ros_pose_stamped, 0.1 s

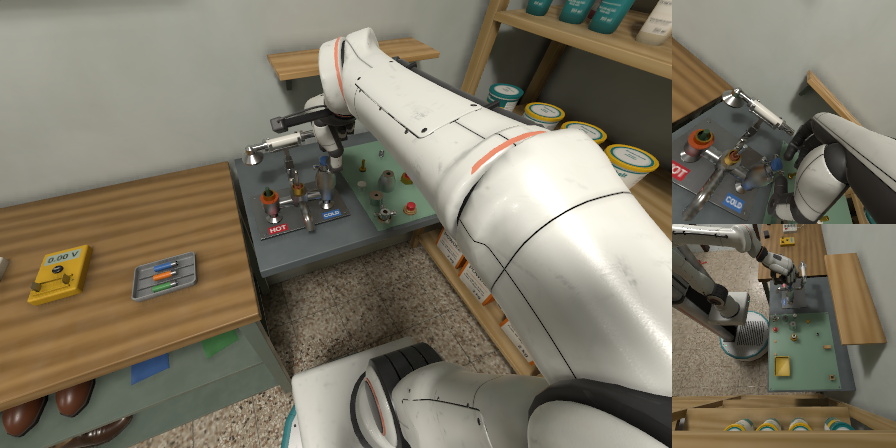R 536 -10 1038, 12 -12 -99, 99 2 12, 16, tips 24 40 155, 24 93 157, 9 62 105, -14 57 93, -30 55 85. Base. Head -17 49. Camera 15 133 1416, 63 -20 -75, -30 -96 0
pose: {position: {x: 0.5358, y: -0.0101, z: 1.0381}, orientation: {x: 0.700, y: 0.709, z: -0.001, w: 0.086}}
gripper: {position: 0.0162}
thumb: {thumb_x: 0.0243, thumb_y: 0.0400, thumb_z: 0.1548}
index: {index_x: 0.0243, index_y: 0.0931, index_z: 0.1567}
middle: {middle_x: 0.0087, middle_y: 0.0618, middle_z: 0.1053}
ring: {ring_x: -0.0138, ring_y: 0.0575, ring_z: 0.0934}
little: {little_x: -0.0299, little_y: 0.0552, little_z: 0.0847}
base: {forward: 0.0000, left: 0.0000, turn_left: 0.000}
head: {pan: -0.300, tilt: 0.849}

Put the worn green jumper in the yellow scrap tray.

pose: {position: {x: 0.5374, y: 0.0140, z: 1.0372}, orientation: {x: 0.755, y: 0.651, z: 0.003, w: 0.080}}
gripper: {position: 0.0129}
thumb: {thumb_x: 0.0244, thumb_y: 0.0409, thumb_z: 0.1546}
index: {index_x: 0.0250, index_y: 0.0890, index_z: 0.1569}
middle: {middle_x: 0.0089, middle_y: 0.0623, middle_z: 0.1059}
ring: {ring_x: -0.0139, ring_y: 0.0575, ring_z: 0.0927}
little: {little_x: -0.0300, little_y: 0.0552, little_z: 0.0844}
